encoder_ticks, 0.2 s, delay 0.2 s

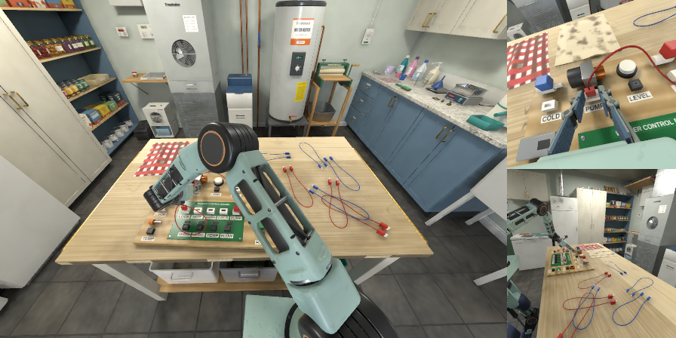R joints -37 56 30 91 -100 57 -55, 524 462 62, 75 1 -67, 3 -100 2, 33. Torso joints 416. Base. Camera 3 140 678, 73 5 -68, 6 -100 0
1624,2687,2389,3089,914,2698,1425,33,416,0,0,2048

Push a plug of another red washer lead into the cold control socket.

1640,2594,2442,3145,980,2727,1412,33,416,0,0,2048
